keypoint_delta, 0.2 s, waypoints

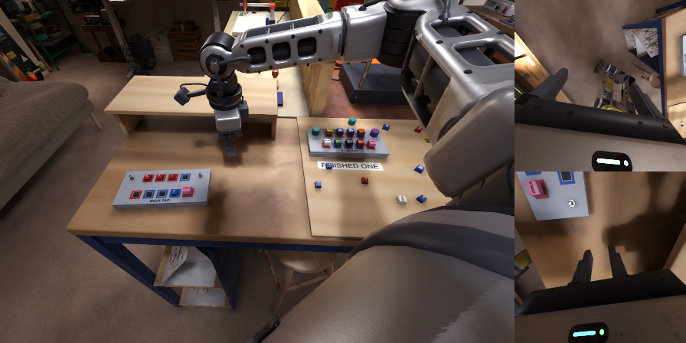R -65 362 397, -1 100 0, -19 0 98, 29. L -422 125 -64, 0 100 0, 62 0 78, 110. Base. Head -34 49. Camera 440, 0 75 66, 100 0 0

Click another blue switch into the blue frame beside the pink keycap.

R565501506502499501499499500 L500500500501500499500500500 B500500500 E502500
